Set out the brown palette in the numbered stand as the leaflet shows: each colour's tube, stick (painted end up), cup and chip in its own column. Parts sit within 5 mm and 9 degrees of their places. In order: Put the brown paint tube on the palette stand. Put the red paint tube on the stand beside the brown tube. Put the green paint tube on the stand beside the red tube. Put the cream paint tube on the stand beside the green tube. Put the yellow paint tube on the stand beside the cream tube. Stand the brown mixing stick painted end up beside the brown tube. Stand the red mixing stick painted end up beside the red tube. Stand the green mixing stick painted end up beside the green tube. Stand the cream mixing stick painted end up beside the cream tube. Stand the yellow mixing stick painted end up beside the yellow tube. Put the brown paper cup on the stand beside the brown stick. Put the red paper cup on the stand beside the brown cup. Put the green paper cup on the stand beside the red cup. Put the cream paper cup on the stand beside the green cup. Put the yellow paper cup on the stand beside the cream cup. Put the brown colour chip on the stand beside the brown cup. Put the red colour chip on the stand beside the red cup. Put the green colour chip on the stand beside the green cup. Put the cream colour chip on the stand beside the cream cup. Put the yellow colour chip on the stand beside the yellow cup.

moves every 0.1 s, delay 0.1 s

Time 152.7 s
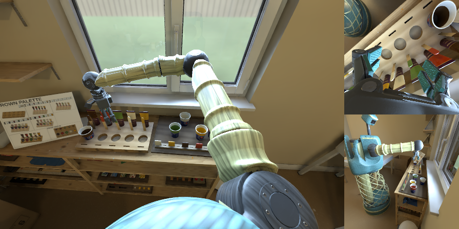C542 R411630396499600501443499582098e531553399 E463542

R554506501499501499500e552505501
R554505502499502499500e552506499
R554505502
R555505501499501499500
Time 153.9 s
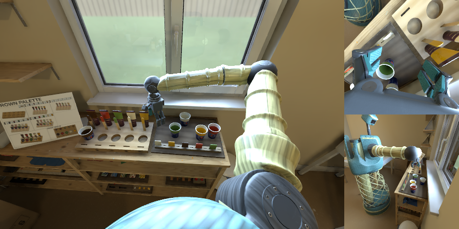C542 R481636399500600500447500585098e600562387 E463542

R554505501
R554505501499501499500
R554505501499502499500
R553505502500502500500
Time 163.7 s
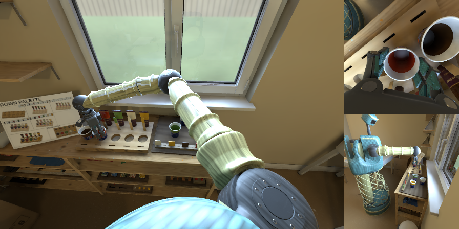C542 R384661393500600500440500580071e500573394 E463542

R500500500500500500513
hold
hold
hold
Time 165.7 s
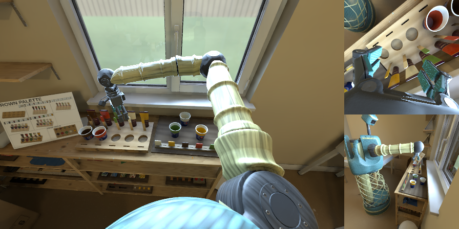C542 R429627397500600500439499580098e547555400 E463542

R554510505e554509495
R554510504e552510493
R553510504e551510491
R552511504
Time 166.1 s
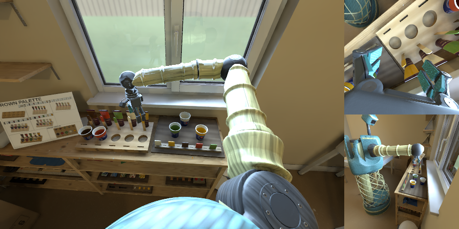C542 R452631399500600500439500580098e570558397 E463542

R552511504
R552511504
R552512504
R551514504
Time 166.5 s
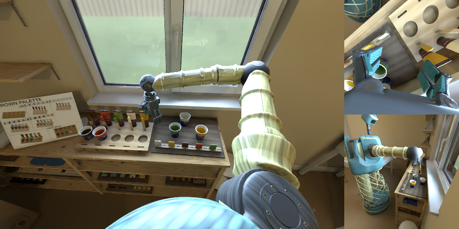C542 R475637401500600500439500580098e592563391 E463542

R550516504
R549519504e545515476
R544521503e537516478
R537523502
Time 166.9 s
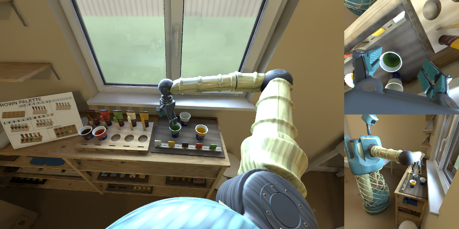C542 R497644403500600500439500580098e612567382 E463542

R525521502
R512518501
R504513500
R500508500
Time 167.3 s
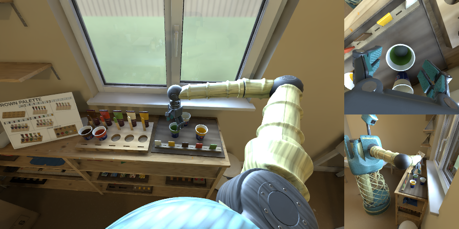C542 R506653404500600500439500580098e621572376 E463542

R500503499
hold
hold
hold
hold
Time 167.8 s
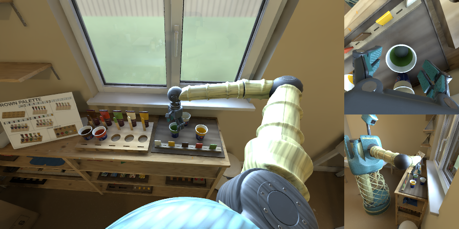C542 R506654404500600500440500580098e621572376 E463542

hold
hold
R499500500
hold
hold
R499499499
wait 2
R500504498500499500493
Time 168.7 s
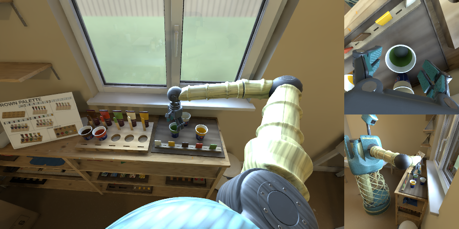C542 R506654404500600500440500580098e621572376 E463542

R501509497
R501513498
R500514499
R500511499
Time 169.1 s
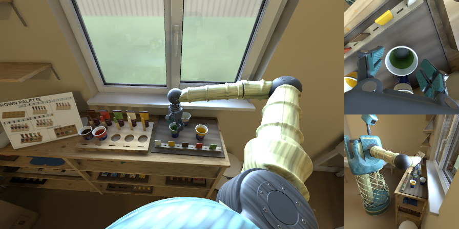C542 R506657404500600500439500579091e621573376 E463542

R500506500
R499502500
hold
hold
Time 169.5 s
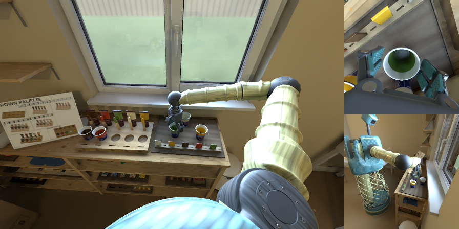C542 R506661404500600500439500579091e620573377 E463542

R500499499500500500480
hold
R500500500
hold
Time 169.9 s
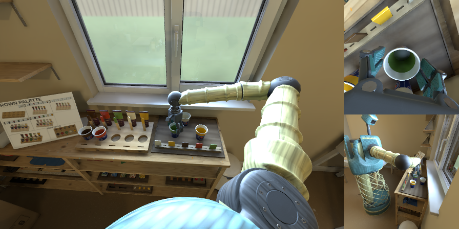C542 R506661403500600500439500579078e620573377 E463542

hold
hold
R499491499
R498480499
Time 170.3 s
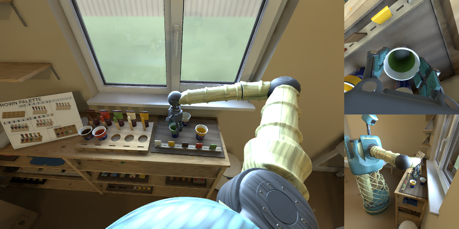C542 R506661404500600500439500579071e620573377 E463542

R495466499
R491457498
R483452497e493489505
R475453497e484490511
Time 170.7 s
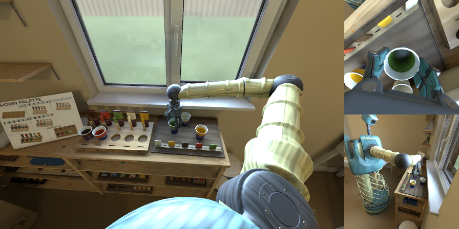C542 R504648403500600500439500579071e620570376 E463542

R465458496e474485517
R458464495e465482521
R453470494500500500500
R450475494
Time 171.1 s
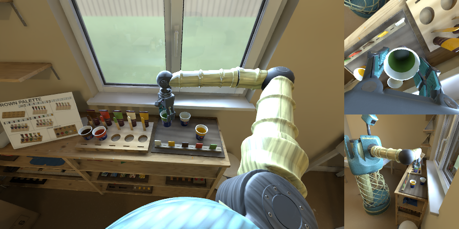C542 R491630402500600500439500579071e610564383 E463542

R449481494
R447485494
R446489494e450488517
R445491493e449491515
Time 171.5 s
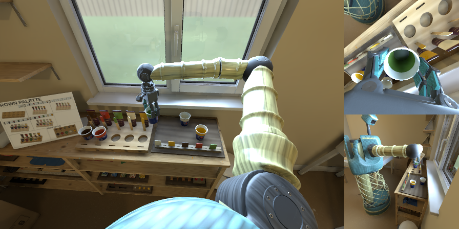C542 R469621399500600500439500579071e589556391 E463542

R446495493e447494513
R445498494
R445501494
R446504493
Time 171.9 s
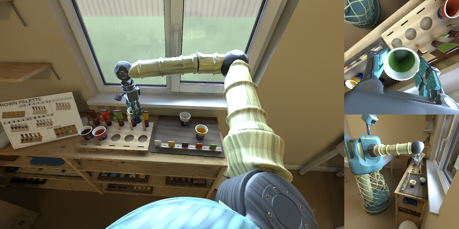C542 R445619396501600500439501579071e566553397 E463542

R447510493
R449516494e450509503
R453526495e455515502
R459534496
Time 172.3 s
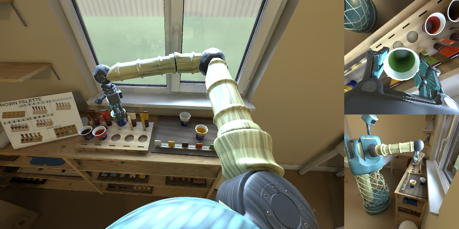C542 R422623393501600499439501579071e542553399 E463542

R469542497
R478546498
R488541499
R496533500
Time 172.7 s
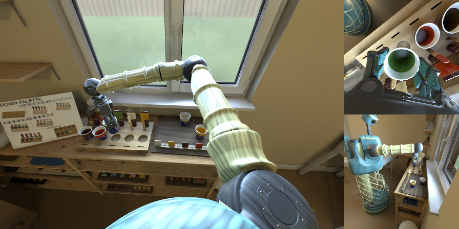C542 R408639392501600499439501579071e526561399 E463542

R500523500
R500515499
R500508500
R501505500
